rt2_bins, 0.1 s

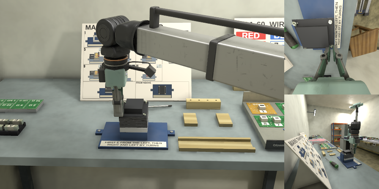R 684 -492 103, 0 1 -100, 0 100 1, 8. Base. Camera 566 285 505, 6 -91 -41, -100 -6 -2

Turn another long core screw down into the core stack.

0 128 128 128 126 128 127 255 128 128 128
